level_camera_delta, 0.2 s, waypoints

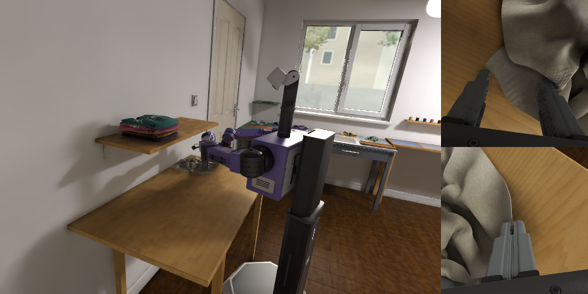R 37 576 1605, -25 93 27, 91 13 40, 2. L -61 601 1465, -7 100 1, 17 0 99, 56. Base. Camera 638, 2 29 96, 100 -7 0

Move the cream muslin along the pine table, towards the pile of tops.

R500500500500499500498 L501523496497526495496
